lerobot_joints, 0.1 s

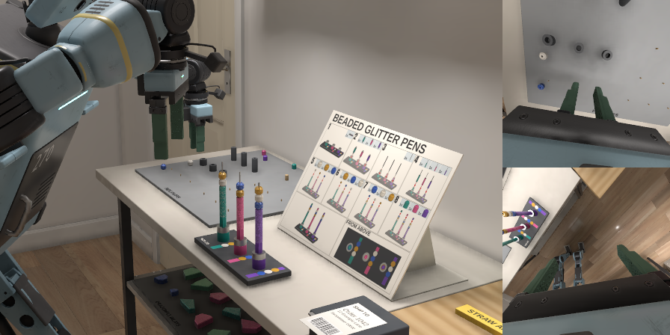R joints 142 57 -86 110 -67 109 -123, 424 -288 1134, 0 0 -100, 0 -100 0, 110. L joints 122 104 -100 120 86 -86 51, 315 525 899, 1 -1 -100, 58 -82 1, 28. Torso joints 408. Base. Camera 688 -1443 1454, -11 95 -30, 99 11 0
{"right_j1.pos": 142.3, "right_j2.pos": 57.3, "right_j3.pos": -85.6, "right_j4.pos": 110.4, "right_j5.pos": -66.9, "right_j6.pos": 108.7, "right_j7.pos": -122.5, "right_grip.pos": 100, "left_j1.pos": 121.6, "left_j2.pos": 104.2, "left_j3.pos": -100.3, "left_j4.pos": 119.9, "left_j5.pos": 86.4, "left_j6.pos": -85.5, "left_j7.pos": 51.2, "left_grip.pos": 26, "t1.pos": 408.3, "forward.pos": 0.0, "left.pos": 0.0, "turn_left.pos": 0.0}

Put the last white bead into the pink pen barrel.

{"right_j1.pos": 142.2, "right_j2.pos": 57.3, "right_j3.pos": -85.7, "right_j4.pos": 110.4, "right_j5.pos": -67.0, "right_j6.pos": 108.7, "right_j7.pos": -122.5, "right_grip.pos": 100, "left_j1.pos": 120.0, "left_j2.pos": 108.2, "left_j3.pos": -101.1, "left_j4.pos": 113.6, "left_j5.pos": 85.9, "left_j6.pos": -82.9, "left_j7.pos": 41.0, "left_grip.pos": 26, "t1.pos": 408.2, "forward.pos": 0.0, "left.pos": 0.0, "turn_left.pos": 0.0}
